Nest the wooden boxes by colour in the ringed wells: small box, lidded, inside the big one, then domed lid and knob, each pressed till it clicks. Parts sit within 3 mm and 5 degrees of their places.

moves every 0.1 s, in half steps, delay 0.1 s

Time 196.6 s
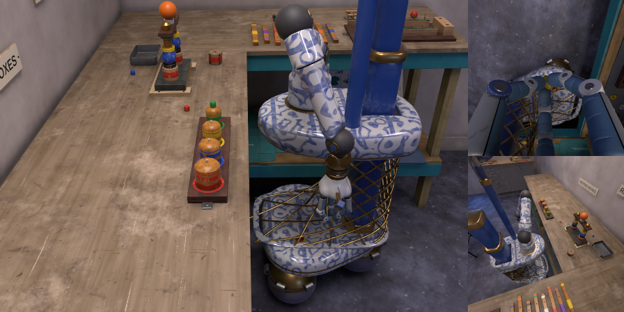C534 R561722509500600500415501553008t500490644i512504645m487505645e533593544

R489464493
R494484495502502499500
hold
hold
R500500500
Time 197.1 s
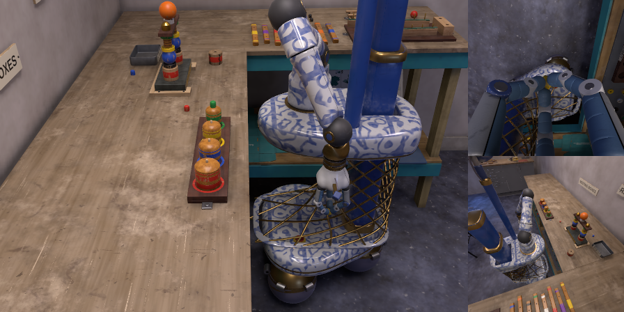C534 R559715508501600500417501556008t500490644i512504645m487505645e529589549

hold
R500494500
R500484500e504484499
R500474500e505472496
R500466500e503464497
R500458500e500460500
R500448500e497454505
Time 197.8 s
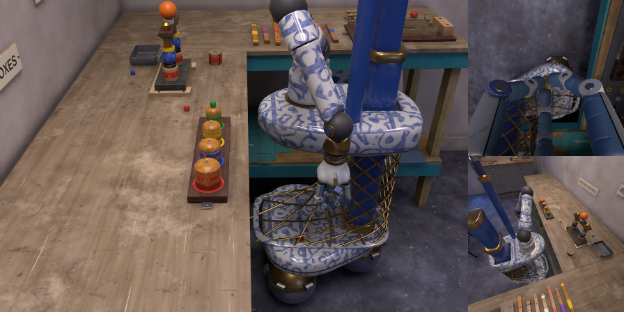C534 R559709508501600500417500556008t500490644i512504645m487505645e530583549

R500448500e498454507
R498458501e501460502
R500462500e499462498
R500460500e499460498
R500458500e500458500
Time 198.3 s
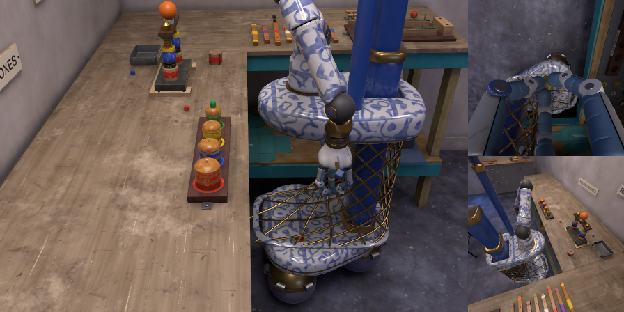C534 R559697508501600500417501556008t500490644i512504645m487505645e529571550

R500458500e500460500
R500462500e499462498
R501460502e501460497
R501456502e500456500
R500456500e500458500
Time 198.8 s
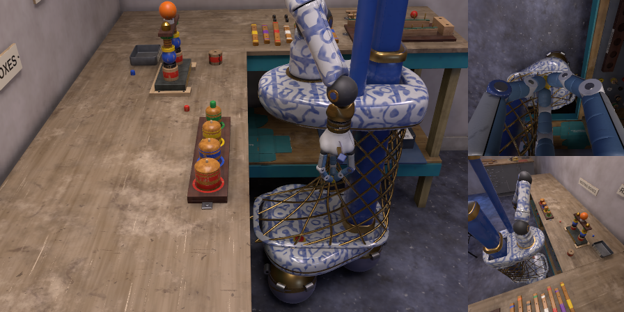C534 R559685508501600500417500556008t500490644i512504645m487505645e529559550

R500460500e502460499
R500460500e500460500
R500458500e500460500
R500458500e500460500
R500460500e500460500
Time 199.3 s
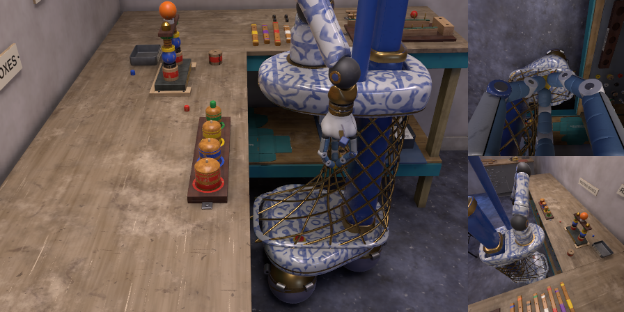C534 R559672508501600500417500556008t500490644i512504645m487505645e530545550

R500464500e499462498
R500468500e501464496
R500476500e502472493
R500488500e501484496
Re500496500
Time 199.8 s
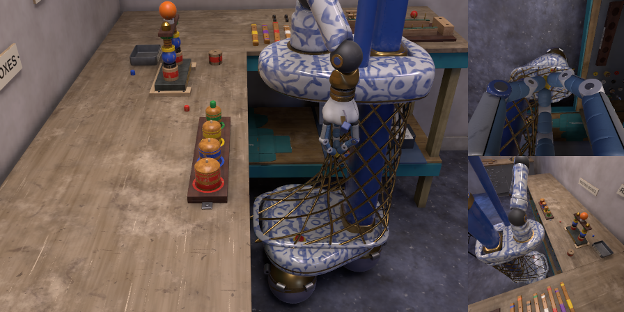C534 R559664508501600500417500556008t500490644i512504645m487505645e530537549

hold
hold
hold
hold
R494484500
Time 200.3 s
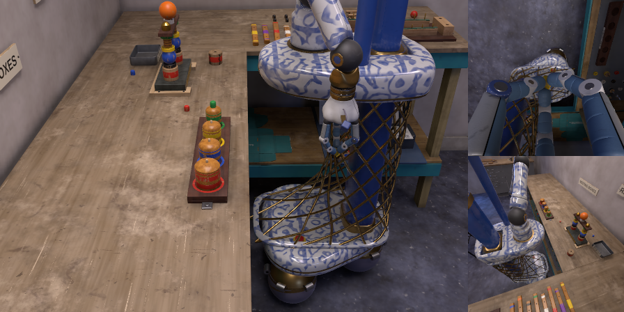C534 R559664508501600500417501556008t500490644i512504645m487505645e530538549

R485466500501502502500
R473442500501504502500
R462422499500508500500
R453412498500514500500
R447410498500518500500i493499497
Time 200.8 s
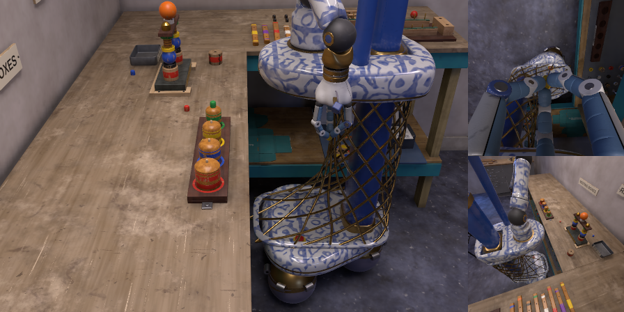C534 R552649508500600500420500560007t500491644i512503645m488505645e526531557

R437418499500524500500
R426424498502530499500
R418436499502534499500
R411448499499534498500e475490541
R410462501497534497500e461500542
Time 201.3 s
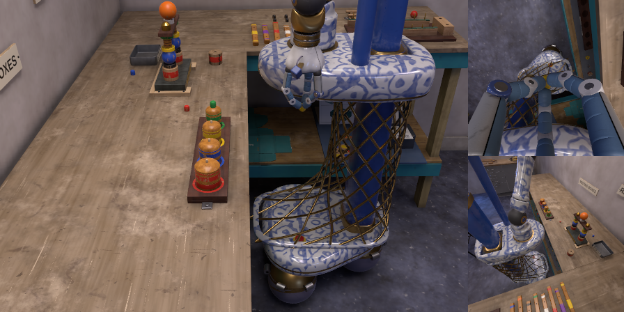C534 R530628507501600499441501581007t500491644i512503645m488505645e520521576

R411470503492534496500e455506544
R413478504488532495500e454508548
R418484507486530494500e452512553
R420488506483528493500e454514554
R420492506479528494500e465510555
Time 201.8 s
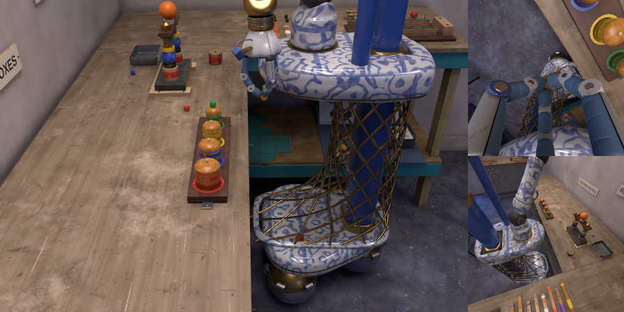C534 R507622508505599487468514594007t500491644i512503645m488505645e507524590

R425494509477528495500e466512557
R430496510477526495500e467514556
R430498510475524495500e479510553
R432500509474522498500e477514553
R432502511473522500500e474520557
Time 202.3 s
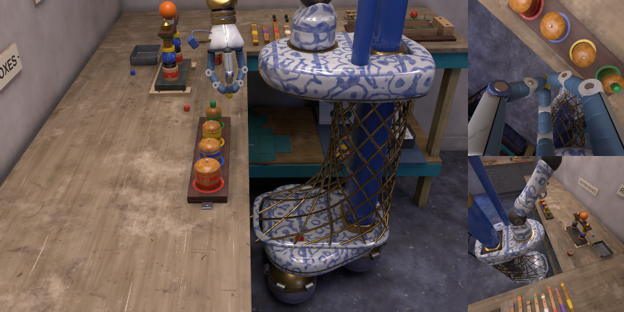C534 R488621510504594466491534593007t500491644i512503645m488505645e501527602

R434506510473522500500
R434510510473522500500
R438512509471522501500
R438516509470520503500
R438520509470518505500
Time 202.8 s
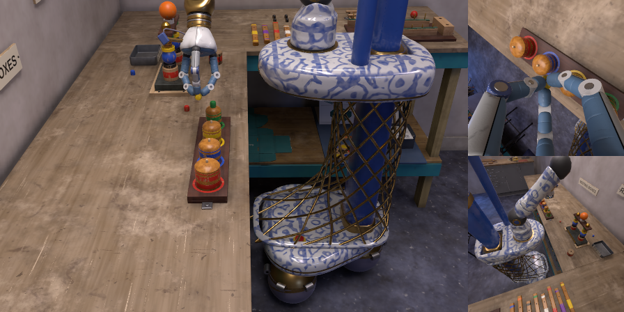C534 R470623512494582442509558581007t500491644i512503645m488505645e495532615

R437528507470518505500
R437536507470518505500
R439548507471516507500
R439562505469514510500
R437576501471510509500e445592507
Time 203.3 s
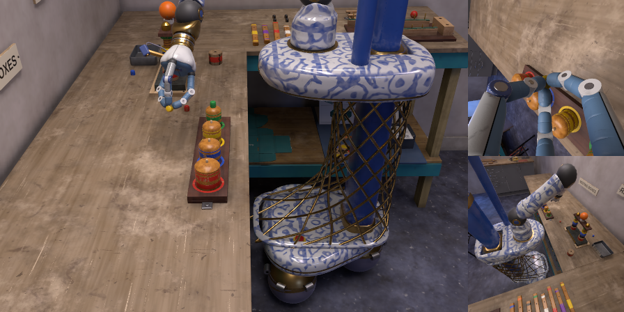C534 R450635513478559422516581557007t500491643i512503645m488505645e486544619

R441584500475506508500e443620520
R451584499481502506500
R461576497489500506500
R472556498
R482534497498500501500
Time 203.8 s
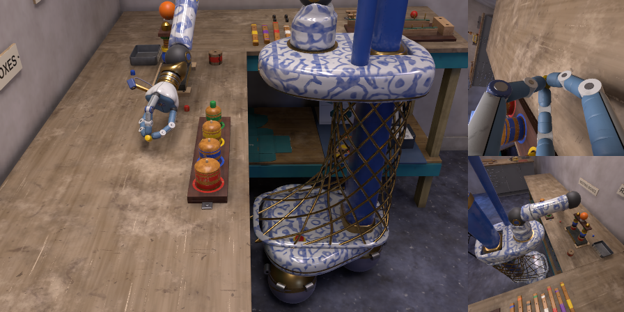C534 R438654513474546415514589544007t500491643i512503645m488505645e476570624

R493516498
R498504501
hold
hold
hold
hold
